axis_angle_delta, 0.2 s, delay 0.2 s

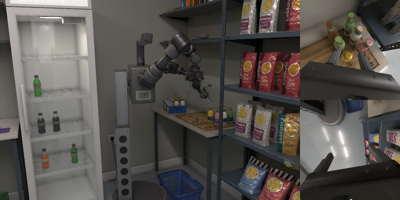R 398 -290 1203, -1 0 -100, 96 28 -1, 110. L 695 144 994, 55 -29 -79, -46 -89 0, 52. Base. Camera -184 -2096 1499, 14 97 -20, 99 -15 -2

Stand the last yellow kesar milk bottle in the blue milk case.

right position: 0.0 0.1 0.0
left position: -0.1 0.0 -3.8
base: 0.0 0.0 0.0
